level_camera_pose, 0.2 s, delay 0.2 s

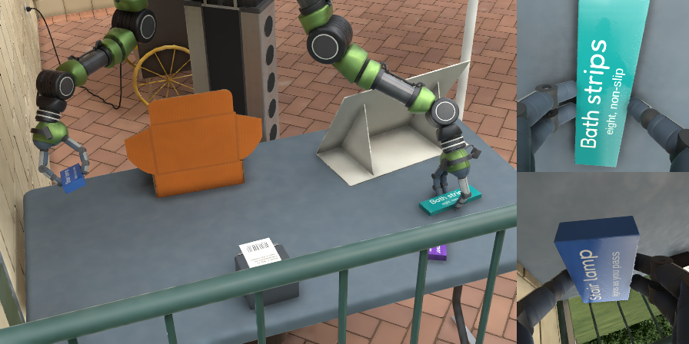R -532 975 1440, 41 79 -46, 90 -25 36, 49, tips 0 -34 145, 12 32 146, -12 32 147. L 456 1117 1465, 0 100 0, 44 0 -90, 44, tips 0 31 145, 12 -31 147, -12 -31 146. Base. Camera 1876, -3 57 82, 100 5 0
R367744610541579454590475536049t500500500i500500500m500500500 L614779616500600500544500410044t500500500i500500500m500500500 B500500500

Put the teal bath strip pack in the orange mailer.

R367744610541579454590475537035t500513498i500489497m500489498 L614765616500600500544500410030t500488497i500510498m500510498
